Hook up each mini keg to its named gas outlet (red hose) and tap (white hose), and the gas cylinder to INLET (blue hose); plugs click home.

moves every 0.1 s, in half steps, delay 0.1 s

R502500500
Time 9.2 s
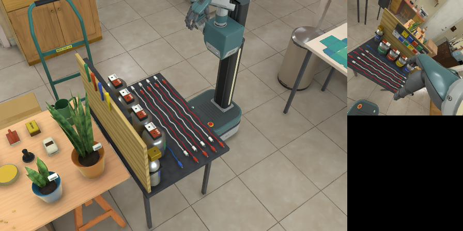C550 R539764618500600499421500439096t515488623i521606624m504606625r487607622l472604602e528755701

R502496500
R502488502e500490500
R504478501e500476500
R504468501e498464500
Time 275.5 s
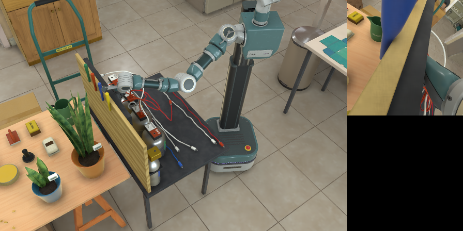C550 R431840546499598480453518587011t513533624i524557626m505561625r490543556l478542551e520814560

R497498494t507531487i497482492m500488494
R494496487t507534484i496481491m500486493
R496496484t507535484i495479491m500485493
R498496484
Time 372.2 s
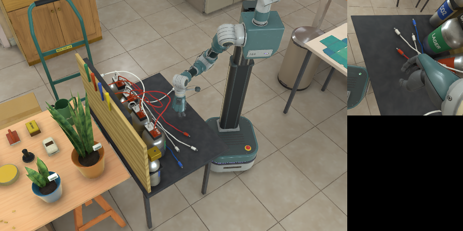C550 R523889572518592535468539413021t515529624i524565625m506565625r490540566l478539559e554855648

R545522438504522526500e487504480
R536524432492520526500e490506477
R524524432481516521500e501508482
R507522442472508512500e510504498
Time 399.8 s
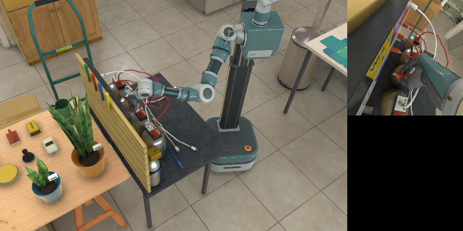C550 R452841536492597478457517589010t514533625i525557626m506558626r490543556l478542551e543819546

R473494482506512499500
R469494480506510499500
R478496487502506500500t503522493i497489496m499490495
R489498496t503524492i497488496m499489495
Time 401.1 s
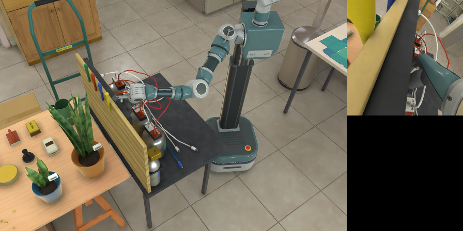C550 R445840531491598482463514592010t513533625i525557626m506558626r490543556l478542551e534811547

Rt504521493i497489496m500489495
Rt504523492i497488496m500488495
R500500500t504521493i497489496m500489495
Rt504520493i497490496m500490495
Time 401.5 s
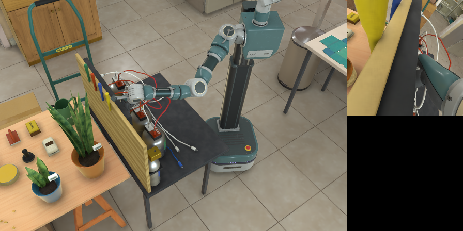C550 R444840530491598482463514592009t513533625i525557626m506558627r490543556l478542551e533810547

Rt504522493i497489496m500489495
R502498500t505528489i497486494m499486493r500501500
R499498494t507538483i496481492m498481490
R496498486t507539481i495480491
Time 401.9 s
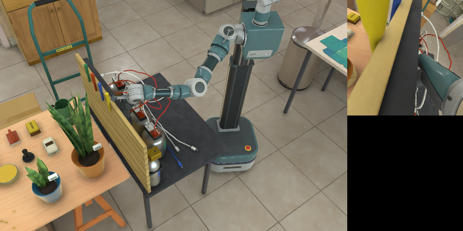C550 R444840530491598482464514592009t513533625i524557626m507558626r490543556l478542551e532810547

R495496483
R497496482
R496498486
R495500491498498502500
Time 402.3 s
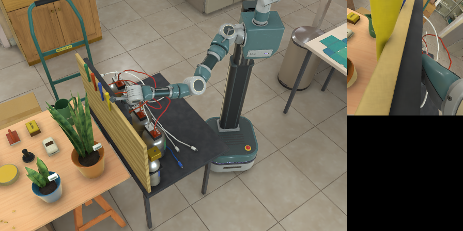C550 R443840529491598482465513593009t514534625i520558626m509558626r490543556l478542551e531808548

R496500499
R497500505
hold
R498498500
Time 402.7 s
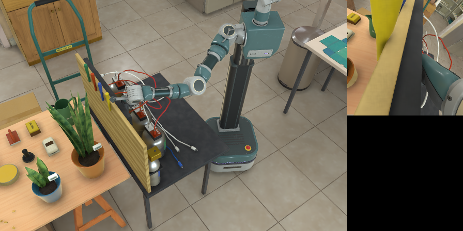C550 R443840529491598482464513592009t514534625i520558626m509558626r490543556l478542551e531809548

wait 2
Rt502521493i501488496m498490496
R500498500t500501500i500500501m500499500
Rt500499500i499501500m500501500
Rt500499499i499501499m501502499
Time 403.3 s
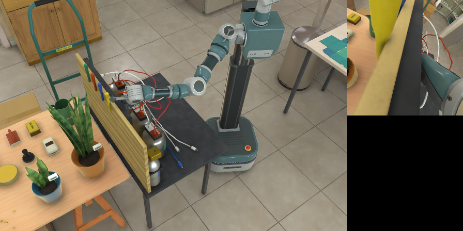C550 R443840529491598482464514592013t513532626i520559627m508560627r490543556l478542551e531809548

Rt500499499i499502499m501501499
Rt501499500i499503500m500502500
Rt501494500i500507500m500506500r500498504l501498502
Rt502496499i501506499m499504499r500499503l501498503
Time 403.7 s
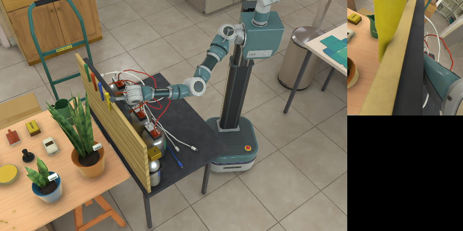C550 R442840529491598482463514592019t514529625i520562626m508564627r490543557l478541552e531809548

Rt501499499i501504499r500498507l500498505
Ri501501500m499499499r500500504
R505498503i501500500r500500504
Rt500501500i501500500m499499500r500500502l501500502
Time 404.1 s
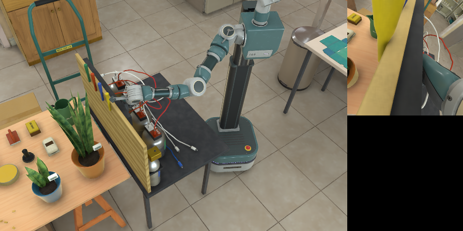C550 R442840529491598482463514592023t515527624i521565626m507566625r490541563l478539556e532809547

R507496503i502500500r500500502
Rm499500500l501500502
R509488509r500499501l500500502
R521474519r500499501
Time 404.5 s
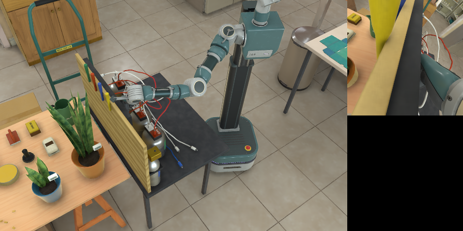C550 R443839529491598482463514592022t515528624i523565626m506565625r490541565l479539559e533809547

R539468530r500499501
R561472541
R577478551e569528477
R584482558e588512466
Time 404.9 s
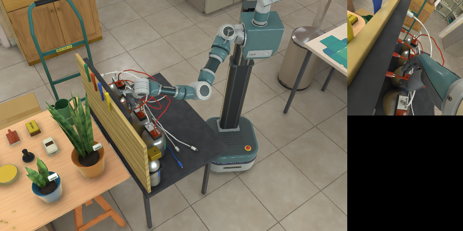C550 R454834537490598481463514592022t515528624i523565626m506565625r490540566l479539559e543815544

R570488548e569502473
R536494527
hold
R498502502
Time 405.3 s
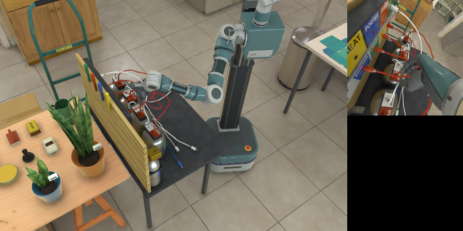C550 R463832543491598482463514592022t515528624i523565626m506565625r490540566l479539559e552816541

hold
hold
hold
R504496501
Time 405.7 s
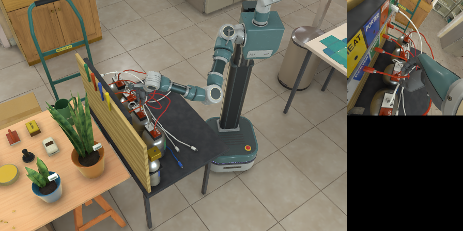C550 R463832543491598482463514592022t515528624i523565626m506565625r490540566l479539559e553816541

hold
hold
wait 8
R504474528505490507500
R506452552512482514500
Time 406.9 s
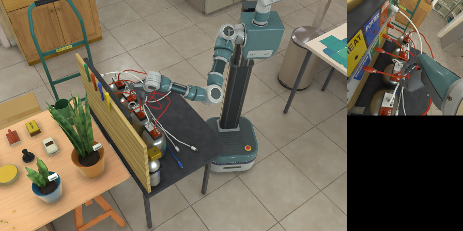C550 R463832544491598482463513592022t515528624i523565626m506565625r490540566l479539559e553816541

R499446559519478519500
R486456553522478523500
R478466552522478527500
R476470552520480527500
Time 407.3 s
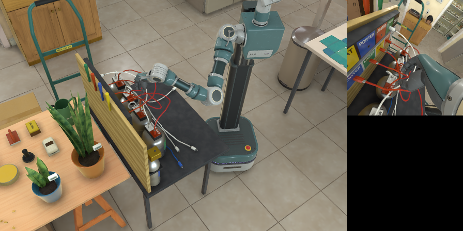C550 R460821557476597494447492584022t515528624i523565626m506565625r490540566l479539559e554824545

R478474554518480528500
R480476558519478530500
R485480561517476530500
R487482563515476530500
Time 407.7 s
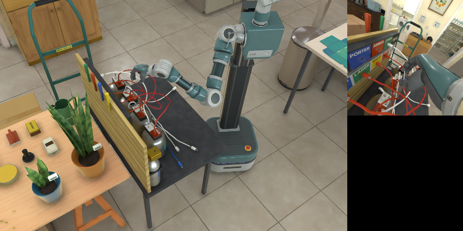C550 R455817567459591501439472574022t515528624i523565626m506565625r490540566l479539559e554832551

R490484564512474528500
R492486566512474526500
R496488567510474525500
R498490567510472523500e495552576
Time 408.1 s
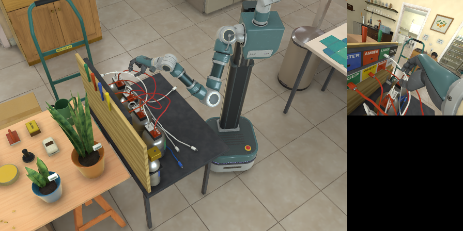C550 R451813582440580499433451556022t515528624i523565626m506565625r490540566l479539559e555846565

R502494564507472519500e492550582
R505498562506472515500
R509504557506474511500
R512508555507474507500
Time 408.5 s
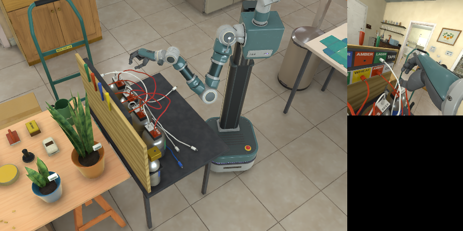C550 R451812593433574491430442542022t515528624i523565626m506565625r490540566l479539559e554853578

R514510554509472503500
R518514554508472501500
R520518554510470498500
R524522551511470494500
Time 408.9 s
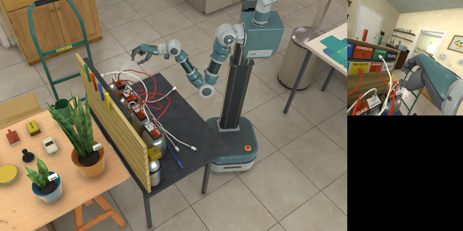C550 R455815605435573482424438521022t515528624i523565626m506565625r490540566l479539559e553861601

R528526548513468492500
R532530548515468492500
R533536546519466491500
R535540541519466489500
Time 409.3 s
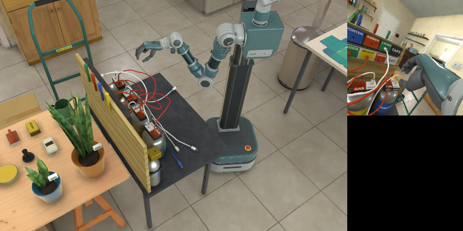C550 R460820614442578477420441499022t515528624i523565626m506565625r490540566l479539559e555862617

R536544537521466489500
R537544533521466491500
R539546530519466491500
R539548528519466491500e535488555
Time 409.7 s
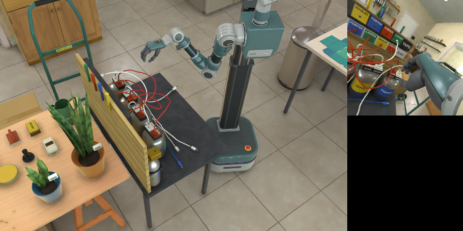C550 R469831623456587477420450467022t515528624i523565626m506565625r490540566l479539559e565860639

R538550527519466491500
R538552525519466493500
R540552522519464493500e519494517
R540552520517464493500e500504490
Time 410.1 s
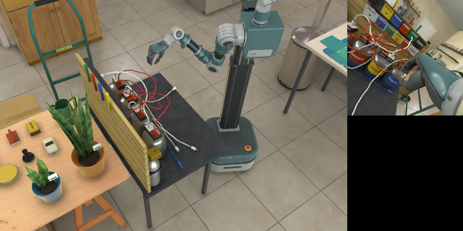C550 R477842629466592480429461442022t515528624i523565626m506565625r490540566l479539559e571858647

R537550517515464494500e496506484
R537552519515464494500e499502496
R537552519515462494500e498498502
R537554519513462492500e499498506
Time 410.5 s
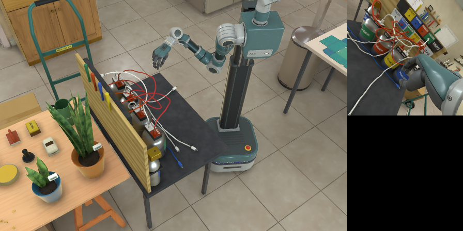C550 R485853633475595482446471421022t515528624i523565626m506565625r490540566l479539559e572859645

R535552517513462492500e497496507
R533554515513462492500e493498505
R530552514511462492500e494496511
R530554514511462492500e497492521
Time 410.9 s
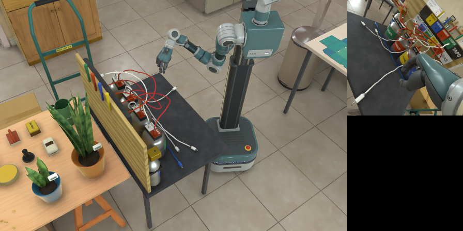C550 R492865637486598485469481407022t515528624i523565626m506565625r490540566l479539559e571859647

R530552514511462492500
R528552514511462490500
R526552512509462491500
R522552513509462491500
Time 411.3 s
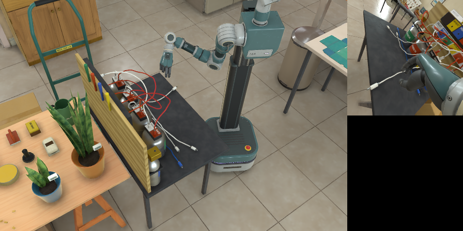C550 R498876640496599489495489401022t515528624i523565626m506565625r490540566l479539559e572856653

R522552513511462490500e487480534
R520552513511462490500e489472546
R520550511511462490500e486464555
R518550511511462490500e480458558
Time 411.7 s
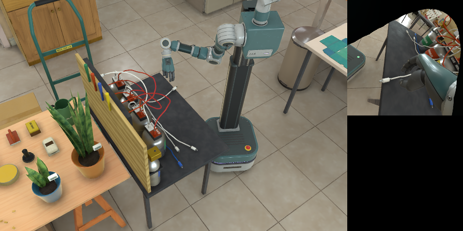C550 R502887643505600496522495403022t515528624i523565626m506566625r490540566l479539559e570850662

R516552510511462490500e472458553
R513554508509462493500e465458546
R509558503506462497500e461460538
R506556501504464499500e460466528
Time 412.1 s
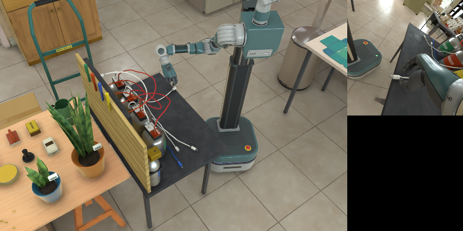C550 R504899645510599505548499412022t515528624i523565626m506565625r490540566l479539559e563842671

R504536501502478500500e472480514
hold
hold
hold
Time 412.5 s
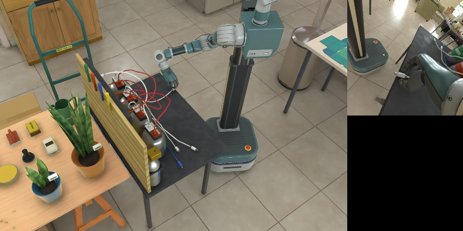C550 R505904646510599507557500418022t515528624i523565626m506565625r490540566l479539559e560839673

hold
R502500498
R501500496
R501500494
R501500494
hold
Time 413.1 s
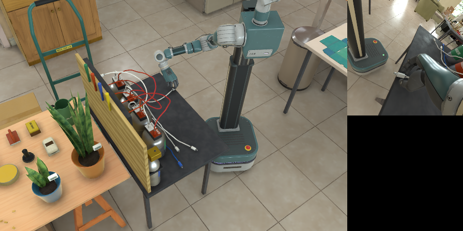C550 R505904645510599507556500417022t515528624i523565626m506565625r490540566l479539559e560839673

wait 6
R502498500
hold
hold
hold
R507512493500488500500
R512526486500478500500
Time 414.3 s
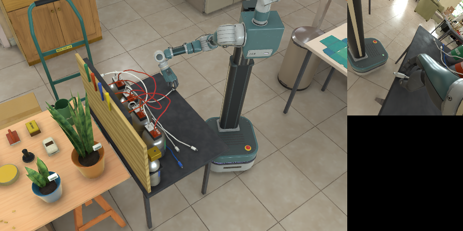C550 R504904645510599507556500417022t515528624i523565626m506565625r490540566l479539559e560839673

R510534486500482500500
R505532495
R504520499
hold
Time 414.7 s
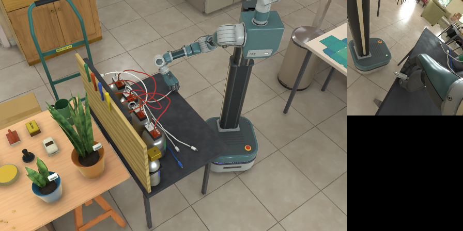C550 R506910643509599507565499424022t515528624i523565626m506565624r490540566l479539559e558841671

hold
hold
R502510502t500504500i500494500m500497501
R502512502
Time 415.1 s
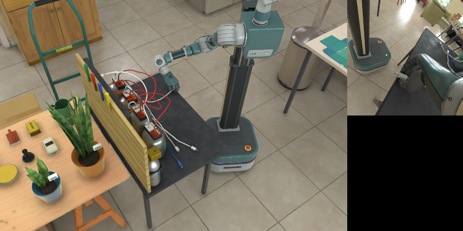C550 R506910643509599507565500424021t515528624i524564626m506565624r490540566l479539559e558841671

Rt500504500i500494500
R504514499502500500500t500505500i500494500m500497501
Ri500494500m500497501
Rt500501500i500499499m500497501
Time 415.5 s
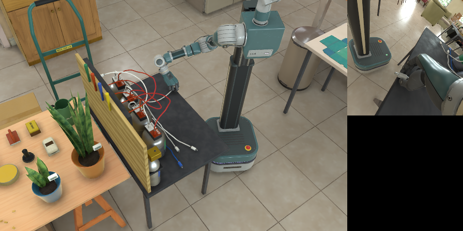C550 R506910643508599508565500424015t515530625i524558626m506561624r490540566l479539559e558841671

Rm500496501
Rt501508498i499494498m500499500
Rt502521493i498487496m499494497r500500498l500500498
Rt503533487i496482494m499489495r500500497l501500497
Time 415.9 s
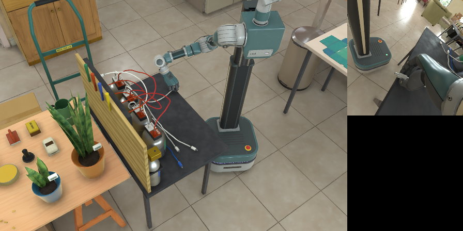C550 R506910643508599508565501424013t515530624i524556626m506559624r490540565l478539559e558841671

Rt504536485i496481492m499487494r500500497
Rr500500497l501501497
R506512497t504533486i495483492m500488494r500500497
R504504497t504531487i491486494m500489495r500500497l500500498
